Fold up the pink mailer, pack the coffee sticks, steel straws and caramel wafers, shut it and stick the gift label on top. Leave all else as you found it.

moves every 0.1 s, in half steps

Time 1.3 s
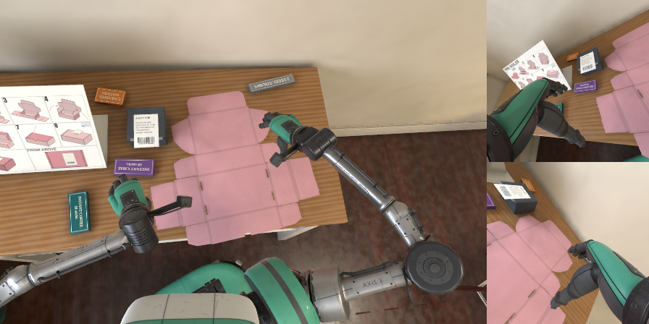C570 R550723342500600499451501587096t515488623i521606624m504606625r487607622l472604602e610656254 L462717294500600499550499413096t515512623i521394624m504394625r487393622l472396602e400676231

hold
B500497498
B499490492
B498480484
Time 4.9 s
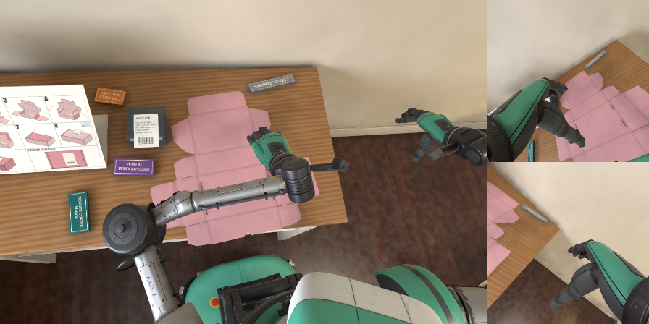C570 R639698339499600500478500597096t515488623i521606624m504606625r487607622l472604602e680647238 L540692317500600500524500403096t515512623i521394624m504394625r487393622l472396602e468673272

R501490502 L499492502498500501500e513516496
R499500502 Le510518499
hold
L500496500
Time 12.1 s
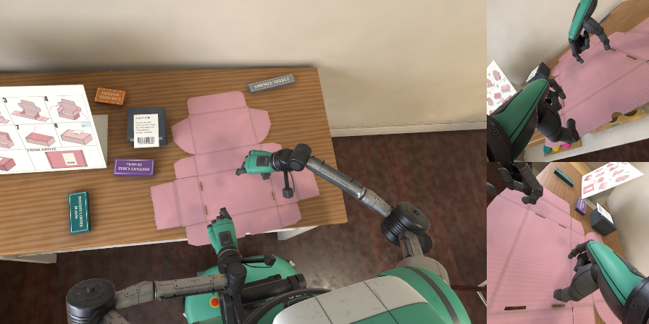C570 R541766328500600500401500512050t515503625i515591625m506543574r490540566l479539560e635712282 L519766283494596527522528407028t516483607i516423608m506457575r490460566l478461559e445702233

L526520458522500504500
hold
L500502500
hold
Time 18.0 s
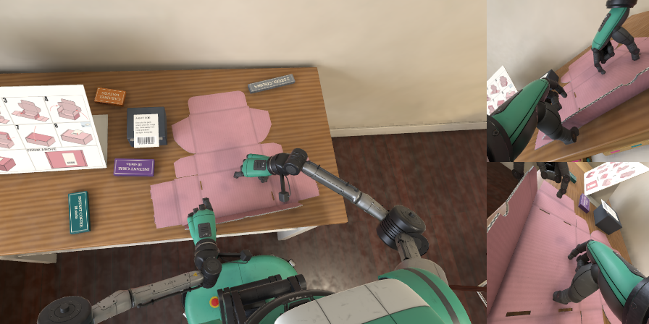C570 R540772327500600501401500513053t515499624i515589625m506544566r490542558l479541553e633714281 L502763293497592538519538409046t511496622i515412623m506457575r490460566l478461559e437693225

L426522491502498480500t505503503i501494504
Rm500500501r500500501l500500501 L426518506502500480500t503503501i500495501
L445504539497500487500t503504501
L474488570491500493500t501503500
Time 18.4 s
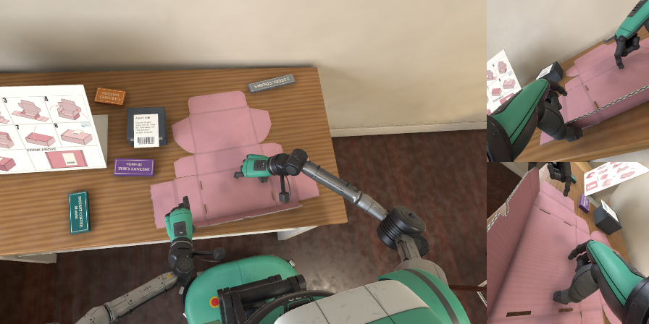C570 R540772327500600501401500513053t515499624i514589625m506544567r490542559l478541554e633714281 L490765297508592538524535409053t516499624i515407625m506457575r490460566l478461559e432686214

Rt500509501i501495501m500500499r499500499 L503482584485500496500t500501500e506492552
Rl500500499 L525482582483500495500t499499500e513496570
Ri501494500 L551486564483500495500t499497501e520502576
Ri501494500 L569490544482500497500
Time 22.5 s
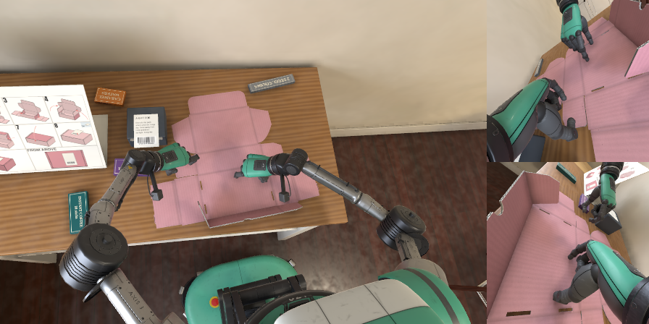C570 R540772327500600501401499513053t515499624i515589625m506544566r490542558l478541553e633715281 L483768333514599507412515455026t515482610i516425609m506457573r490459565l478461559e452669259

L479528515499538502500t501503496i500496498m500500502r500500502l501500502e535564522
L484536512499532502500t501502497r500500501e542568520
L493544510499520502500l500500501e543568516
L498540508498510501500e535554510
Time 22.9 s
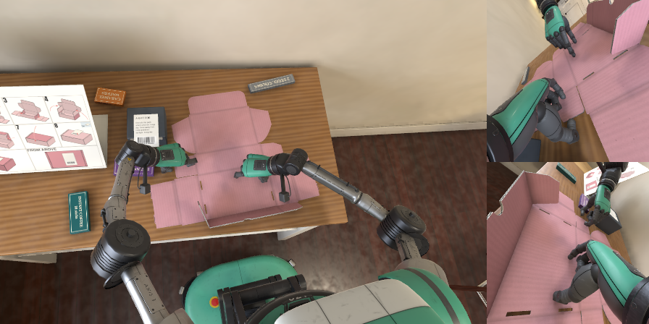C570 R540772327500600501401499513053t515499624i515589625m506544566r490542558l478541553e633714281 L481776335514599504405514474029t516484607i516423607m506456574r490459566l479461560e460684263

L500522506e517526505
Le504506501
L499510504500500500500t499500500
hold
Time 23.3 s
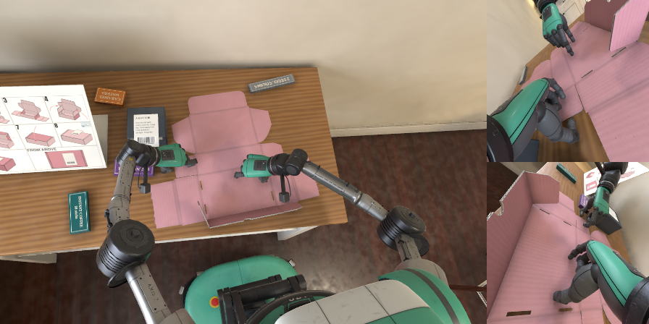C570 R540772327500600501401500513052t515499624i514589625m506544566r490542558l478541553e633715281 L481776335513599504404513475028t517483607i516423607m506456574r490460566l479461560e462686264

hold
L502508509501502498500
L504506514499504498500
L506504516499504498500t498501500
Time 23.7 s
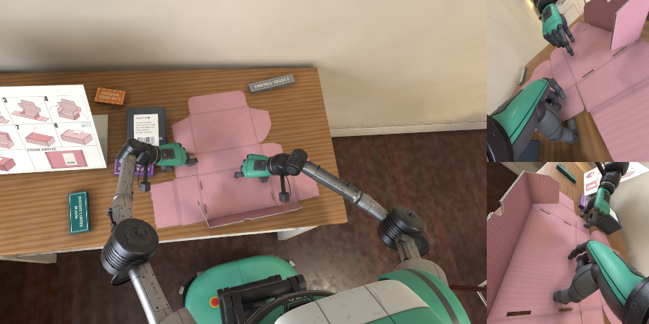C570 R540772327500600501401499513052t515499624i514589625m506544566r490542558l478541553e633715281 L481776336513599503404514476029t516483607i516423607m506456574r490460566l479461560e464688265

hold
L504504507500502500500
L505504505
L507502506
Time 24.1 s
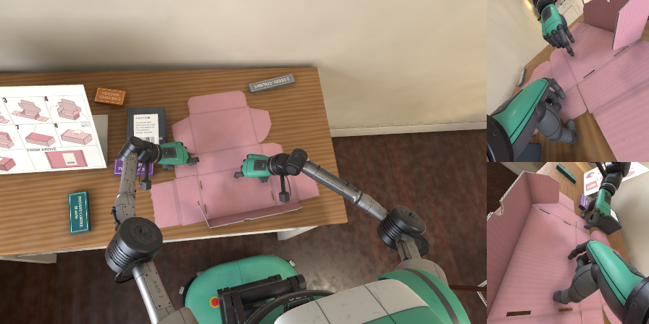C570 R540772327500600501401499513052t515499624i515589625m506544566r490542558l478541553e633715281 L482776337513599503404513477029t515484607i516423607m506456574r490460566l479461560e466688265

L509502507t500501500
L509504507
L507504506t501500500
L507504506
Lt501499500
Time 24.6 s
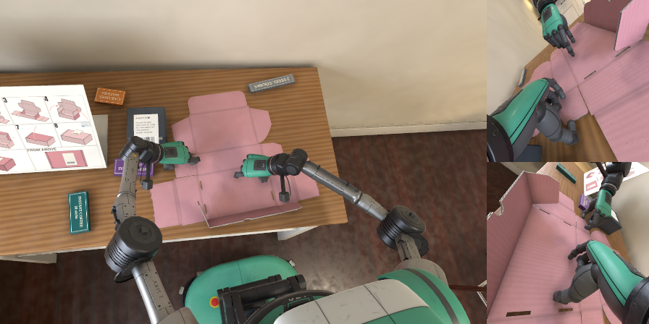C570 R540772327500600501401499513053t515499624i515589625m506544566r490542558l478541553e633715281 L483776337513599503404513477031t516485607i516423607m506456574r490460566l479461560e466688266

hold
Lt500498499
Lt500497499
hold
Lt500497499
L505492505499500496500
Rt500510501i501494500m500500499r500501499 L511474505501500488500t500497499
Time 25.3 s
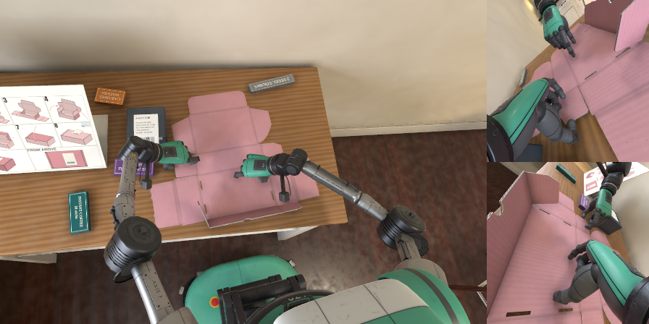C570 R540772327500600501401499513053t515499624i515589625m506544566r490542558l478541553e633715281 L483775337515599504404515477030t516485607i516423607m506456574r490460566l479461560e465688265

L517458507504500480500
L523454508504500478500e477490487
L530456511504500478500t500496498
L537460510504502478500
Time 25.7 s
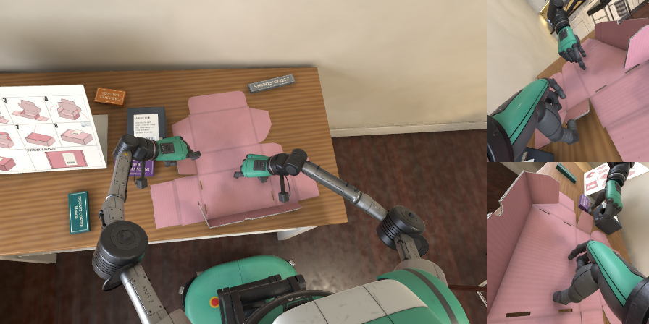C570 R539772327500600501401500513053t515498624i514588625m506544565r490542558l478541553e633715281 L486764338528596507407529477029t516484607i516423607m506456574r490460566l479461560e460685263

L542468512504502478500
L546476513504502478500
Rt501509501i501495501m500500501 L550484514504500480500
R511544499i501495501r500500501 L555492518502500486500
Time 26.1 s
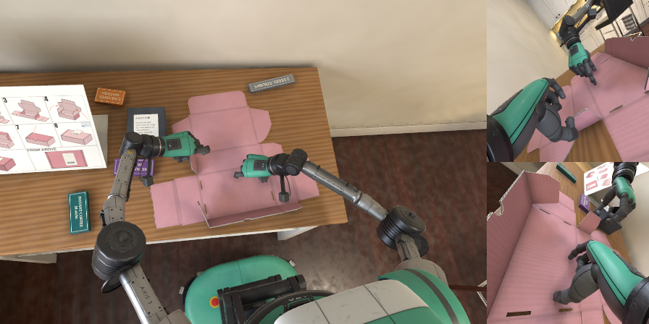C570 R540772327500600501401500513053t515499624i514589625m506544565r490542558l478541553e633715281 L495757340541591510412542479025t516480605i516423607m506456574r490460566l479461560e459684262

Rt501508501i501496501 L561504519499500496500t500502501
Rm500500501r500499501l501500501 L565518520496500507500t500503501
Rt500507501r500499501 L563534520494500513500t500505501
R511544497t500506501i500497501m500500502r500499501 L559544521497500510500t500504501
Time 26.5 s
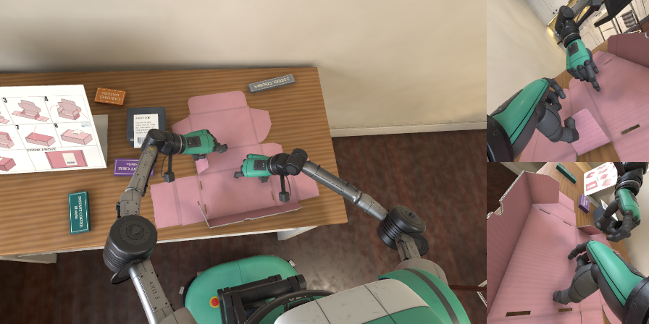C570 R540772327500600501401499513053t515499624i515589625m506544566r490541559l479541554e633715281 L508761343536593508410537479028t516483606i516423607m506456574r490460566l479461560e464685266

Rr500500501l500499501 L547554519499500502500
Rt500507501r500500501 L537560517502500492500t499502500
Rt500508501i501496500l500500501 L524552511503500490500
Rt500511501i501493500m500500499r500500499l500501500 L511530505
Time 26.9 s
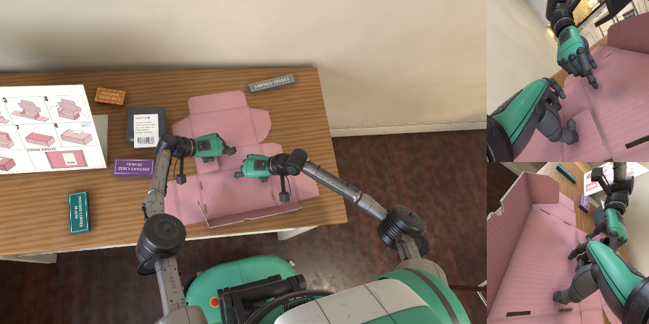C570 R540772327500600501401499513053t515499624i514589625m506544568r490541560l478540555e633715281 L515771345540591509411541479030t516484607i516423607m506456574r490460566l479461560e478696269

Ri501492500m500500497r500501498l501501498
Ri501493500r500501497
Rt501510501i501494501
Rt501509501i501495501l500500499 L491494502
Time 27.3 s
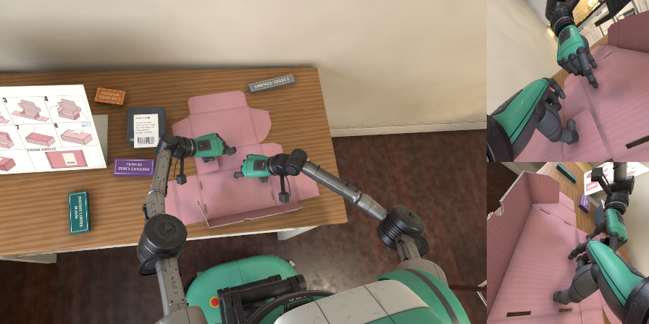C570 R540772327500600501401500513053t514499624i514589625m506544565r490542558l479541552e633715281 L515771345539592509411540479029t515484607i516423607m506456574r490460566l479461560e479696269

Rt501508501r500500501 L476468497
Ri501496500m500500501l500500501 L452448495499500504500t501500500
L434446490498500508500
Rt500507501m500500502 L425452479497498510500
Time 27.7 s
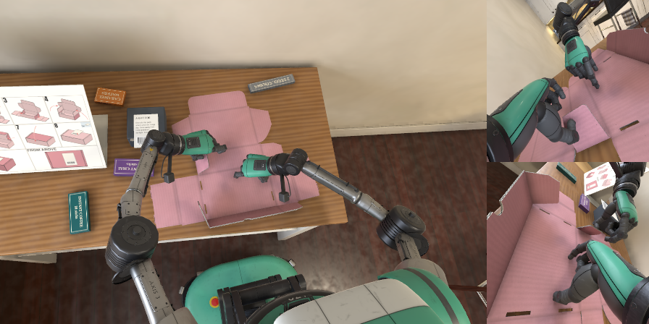C570 R540772327500600501401500513053t515499624i514589625m506544566r490542559l478541553e633715281 L504761342535593509409537479030t516484607i516423607m506456574r490460566l479461560e465686266

Ri501497501r500499501l500500501 L420460467501498513500t500499500e422434459
Rt500506501m500500502 L421472449503498518500
Ri501498501r500499502l501499502 L426486431505496520500
Rm500500502 L433502419501494517500
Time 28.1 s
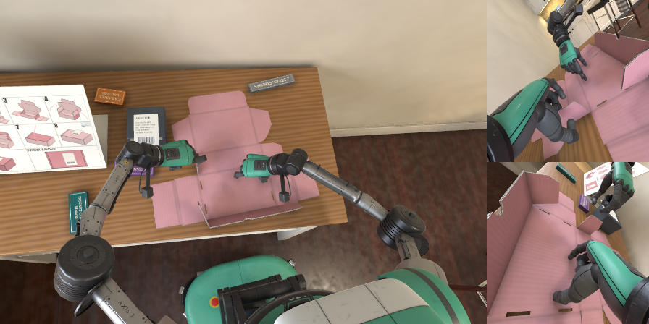C570 R540772327500600501401499513053t515499624i515589625m506544568r490541560l479540555e633715281 L487755329522597514406525477029t516483607i516423607m506456574r490460566l479461560e447672254

Rt500507501i500497500m500500501 L440514412495494509500
L444522411488494505500e452494420
Rt500508501m500500499r500500499l500500499 L443526413486494504500e460508422
L442540425486498504500e475514443
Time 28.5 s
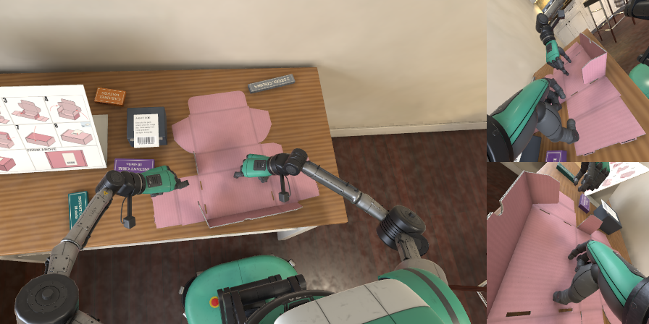C570 R540772327500600501401500513053t515499624i514589625m506544568r490541560l479540555e633715281 L475760310517598509406519471029t516483607i516423607m506456574r490460566l479461560e436670236

Rt500507501i501497501 L442558446490506506500
L451572467492512506500
Rt501506501i501497501m500500501l500500501 L470574487495510505500
Rr500500501 L486556498497506503500
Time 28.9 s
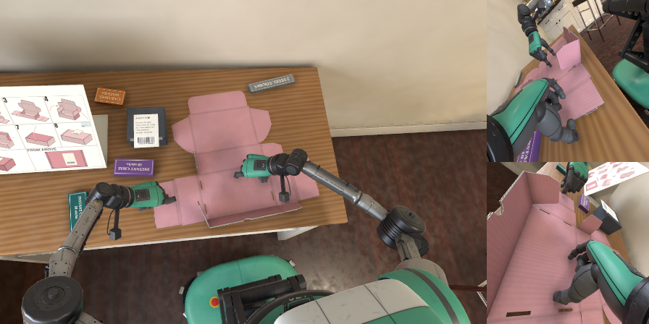C570 R540772327500600501401499513053t515499624i514589625m506544568r490541560l479540555e633715281 L466774302514599503404515476029t516483607i516423607m506456574r490460566l479461560e436676235

L495528503
Rt500508501i501497500
Ri501496500m500500499r500501499l500500499
L500502506
Ri501496501 L502502507500502500500
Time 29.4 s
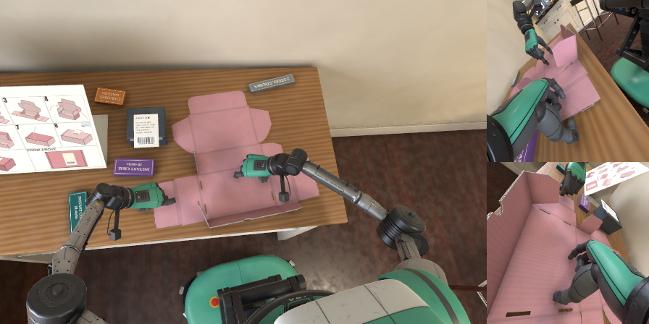C570 R540772327500600501401500513053t515499624i515589625m506544568r490542560l478540554e633715281 L466775302514599503404514477029t516483607i516423607m506456574r490460566l479461560e437677237

Rt500507501 L507504506
Ri500497501 L507504506
Rr500500501 L505504505
Rl501500501 L503504505
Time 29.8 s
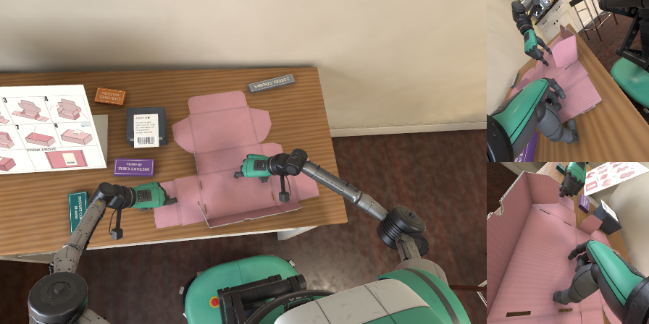C570 R540772327500600501401499513053t515499624i514589625m506544567r490542560l478540554e633715281 L467776303514599503403514478029t516483607i516423607m506456574r490460566l479461560e437678237

L505504505
Rt500508501i501496500l501500500 L507504506
Rr500500499 L507504506
L507506506
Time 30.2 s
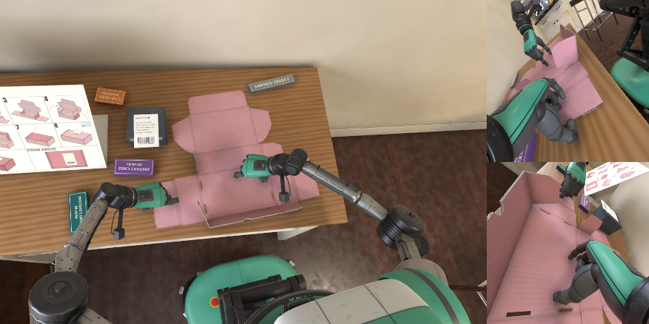C570 R540772327500600501401500513053t515499624i514589625m506544567r490542561l479540555e633715281 L468776303514599503404514478029t516483607i516423607m506456574r490460566l479461560e437678237

hold
Rt501507501i501497501 L505504505
hold
Rt501506501i501498501m500500501r499500501l500500501
Rt500506501
Rt500507501i501497501
hold
Rt500508501i501496500r500500499l500500499
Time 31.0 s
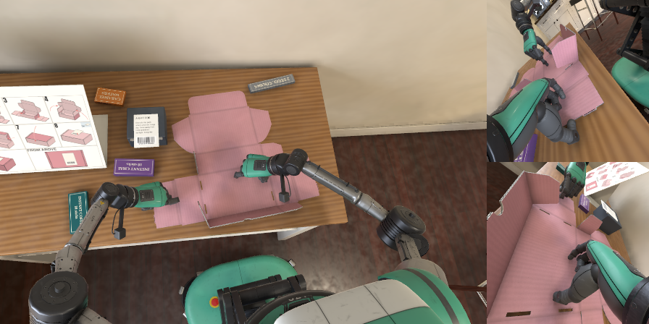C570 R540772327499600501401499513053t515499624i514589625m506544568r490542561l479540555e633715281 L468776303513599504404514478030t516484607i516423607m506456574r490460566l479461560e437678238

Rt500509501m500500499 L505492505499500496500
Ri501495500m500500498r500500498l500501499 L511470505501502490500t500499499
Rl500501499 L519454507502502484500
Rt501508501i501496501 L523450508504502478500t499497498
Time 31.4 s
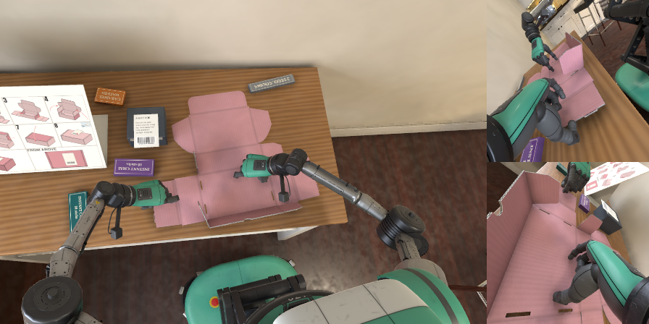C570 R539772327500600501401500513053t515498624i514588625m506544567r490542559l478541554e633715281 L470769303521598505405521478032t516486608i516423607m506456574r490460566l479461560e436676235

Ri501497501 L530452511505502474500
Rm500500501 L537458510505500474500t499496498
Rr500500501l501500501 L542466512503500474500
L546476513503502474500t499496498
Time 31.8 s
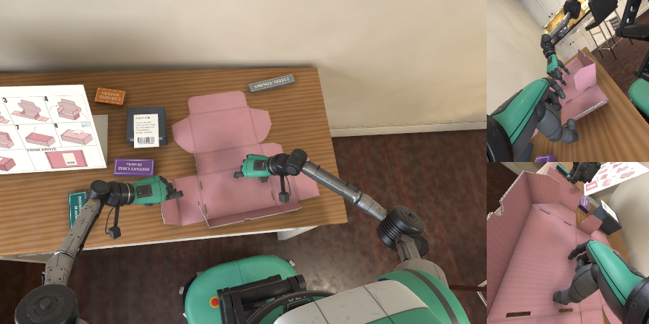C570 R540772327500600502401499513053t515499624i514589625m506544567r490542560l478541554e633715281 L476759305537592509410538479028t516482606i516423607m506456574r490460566l479461560e435676232

L542490514502502478500t499501502i499497503
L530504513502502486500t499504503
L518514511t498508507i499496505
Rt501506501i501498501m500500501 L514520510498500501500t498511509i500497505
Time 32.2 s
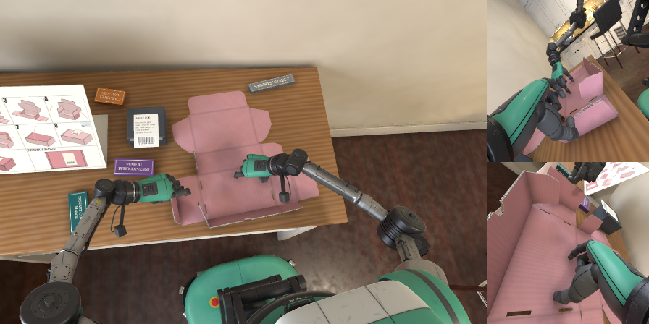C570 R540772327500600502401500513052t515499624i514589625m506544567r490542560l479541554e633715281 L482756306544589511413545480026t517479607i515419612m506456574r490460566l479461560e435678233

Rr500499501l500499501 L510526509496500507500t497514509
Rt501504501i501499501m500500502r500499502 L509532507497500510500t495521512i500496506
Ri501499500m500500502r500499502l500499502 L509540507495500509500t495522508i500499502
Rm500500503r500500502 L509546507495500511500t494531510i500497507
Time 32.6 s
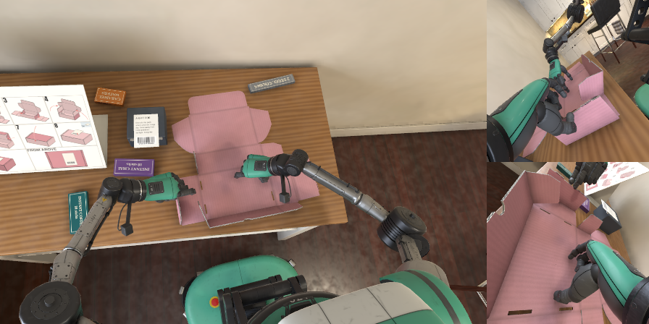C570 R540772327500600502401500513052t514501624i514590625m506544570r490541562l478539556e633715281 L484758307537593510410538479025t515476613i515415617m506456574r490460566l479461560e435676234

Rt501505501i501497500 L506552508495500511500t494537507i500497504
Rt501505501m500500501 L511530511497502510500t499521505i500497507
Rt500508501i500496501m500500499r500500499 L517506507497500512500t502506503i500497504
R511542497t500512501i501494501m500500497r500500498l501501498 L527480508497500510500t498501504i500494503
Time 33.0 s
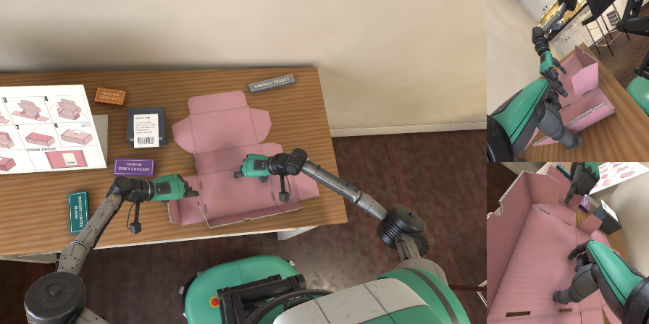C570 R540772327500600501401500513053t515499624i514589625m506544571r490541562l478539557e633715281 L486763307529595507407530479060t512509621i515410625m506456574r490460566l479461560e437677237

R511542497t500513501i501492501r500500497 L534460512498500508500t503494503i500496501
Rm500500497l501501498 L537452515498500508500t502494502i500496500e500460508
Rm500500497r500501497l500501498 L543452516498500508500t506494501i500498500
Rt500512501i501493500m500500497l500500498 L550456516496500507500t505494501i500498500
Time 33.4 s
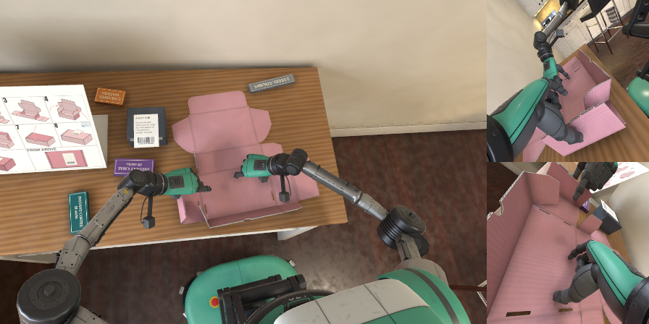C570 R540772327500600501401499513052t515499624i515589625m506544567r490542559l479541554e633714281 L495753309523597506405524478059t515505624i515405625m506456574r490460566l479461560e437669238

L556464516496500507500
Rm500501497r500501498l500501498 L562470517498500508500t502495501
L564480518498500506500t500495501
Rt501511501i501494501 L565488520498500506500
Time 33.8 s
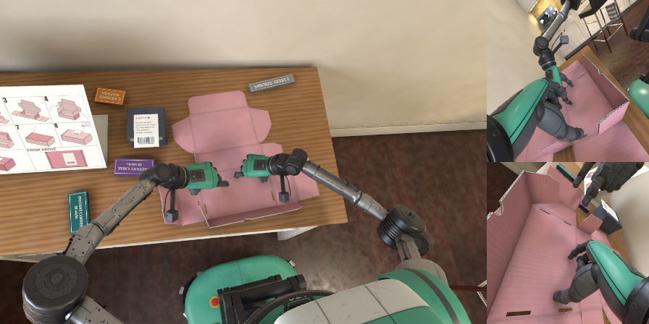C570 R540772327500600501401500513053t515499624i514589625m506545563r490543557l478542552e633714281 L508747312518598504404519478055t518500625i515404625m506456574r490460566l479461560e440663244

Rt501510501m500500501 L551494517t498501500
Rl501499501 L526498511499500502500
Rt500509501i501494501r500500501 Lt498503500
hold
